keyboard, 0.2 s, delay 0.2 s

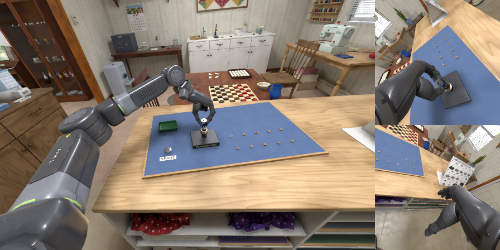R 411 193 66, 0 100 0, 52 0 86, 96, tips 15 -12 123, 21 106 124, 4 106 125, -13 107 122, -28 104 102. L 39 363 516, -1 100 0, -98 -1 -19, 18, tips 16 -31 124, 23 -64 125, 7 -65 125, -9 -41 57, -21 -41 53. Base. Head 31 29. Camera 493, -5 60 80, 100 8 0

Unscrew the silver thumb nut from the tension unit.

L> q20 x15 thumb 0 -5 -1 index 0 1 0 middle 1 2 0 ring 0 -1 -1 little 0 -1 -1
